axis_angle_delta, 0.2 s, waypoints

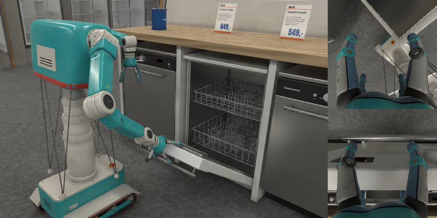R 230 -470 495, 76 0 -65, 45 71 54, 126, tips 0 -73 123, 72 0 123, 0 75 122, -76 0 122. L 349 -52 767, 0 0 -100, 0 -100 0, 126, tips 0 73 123, 73 0 123, 0 -73 123, -73 0 123. Camera -708 -1345 1222, 67 65 -37, 69 -72 0

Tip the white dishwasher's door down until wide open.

right position: -2.3 -0.1 -5.2; rotation: 0.19 -0.80 -0.56 1.1; gripper: 12.0; thumb: 0.0 0.0 0.0; index: 0.0 0.0 0.0; middle: 0.0 -1.5 0.5; ring: 1.5 0.0 0.5
left position: 0.1 -0.1 -0.1; rotation: 0.76 0.65 -0.05 0.1
